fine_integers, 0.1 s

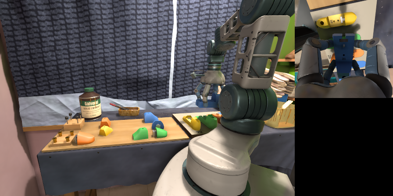R 131 -389 133, 0 1 -100, -23 -97 0, 77, tips 0 -49 157, 49 0 157, 0 47 157, -46 0 157. Base. Camera 55 339 324, 51 -82 -25, -85 -53 1
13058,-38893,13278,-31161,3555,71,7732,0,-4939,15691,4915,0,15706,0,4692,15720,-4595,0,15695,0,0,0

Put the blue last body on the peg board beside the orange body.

11606,-40075,13342,-30814,6121,98,6237,0,-3696,15438,2814,100,15106,-200,2592,15120,-2502,100,15100,23,0,-2
